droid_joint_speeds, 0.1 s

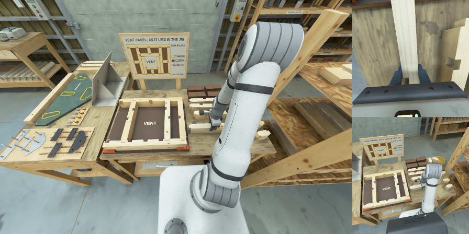R joints 16 27 132 0 21 -106, 429 -105 48, 0 0 -100, 100 0 0, 37. Torso joints 543. Base. Head -2 52. Camera -1 147 718, 62 -2 -79, -4 -100 0

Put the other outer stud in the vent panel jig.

[0.00, -0.21, 0.01, 0.01, 0.19, -0.01, 0.76, 0.001, 0.000, 0.000, 0.00, 0.00, 0.00]
